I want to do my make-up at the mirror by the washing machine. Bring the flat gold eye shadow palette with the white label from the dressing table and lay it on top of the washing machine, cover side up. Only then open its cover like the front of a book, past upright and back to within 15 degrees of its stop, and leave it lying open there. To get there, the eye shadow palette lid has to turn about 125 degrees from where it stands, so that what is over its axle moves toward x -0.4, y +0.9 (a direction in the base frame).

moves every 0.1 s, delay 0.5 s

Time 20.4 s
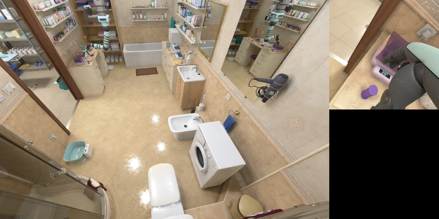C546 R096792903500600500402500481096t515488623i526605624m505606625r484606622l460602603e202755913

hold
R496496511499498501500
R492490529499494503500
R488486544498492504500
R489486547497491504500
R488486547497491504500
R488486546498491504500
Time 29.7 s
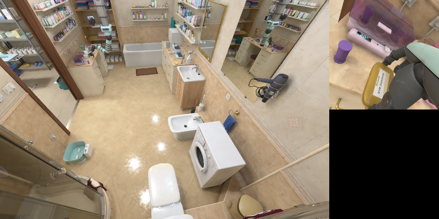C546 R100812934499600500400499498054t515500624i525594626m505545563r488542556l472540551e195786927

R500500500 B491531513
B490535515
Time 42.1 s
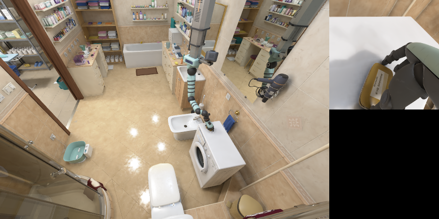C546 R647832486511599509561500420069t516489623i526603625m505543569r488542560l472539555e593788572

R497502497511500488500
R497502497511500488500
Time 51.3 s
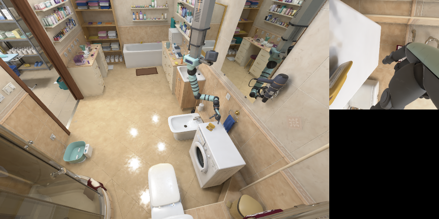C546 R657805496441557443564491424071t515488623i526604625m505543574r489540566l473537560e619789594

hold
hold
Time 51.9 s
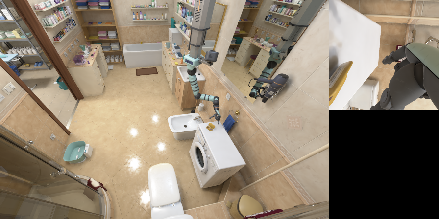C546 R657805496441557443564491424071t515488623i526604625m505543574r489540566l473537560e619789594

hold
hold
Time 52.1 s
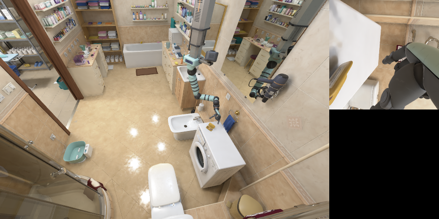C546 R657805496441557443564491424071t515488623i526604625m505543574r489540566l473537560e619789594

hold
hold
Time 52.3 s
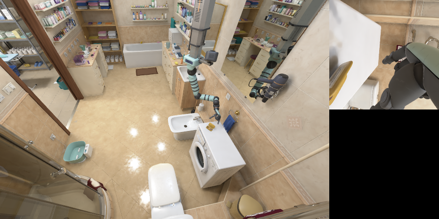C546 R657805496441557443564491424071t515488623i526604625m505543574r489540566l473537560e619789594

done
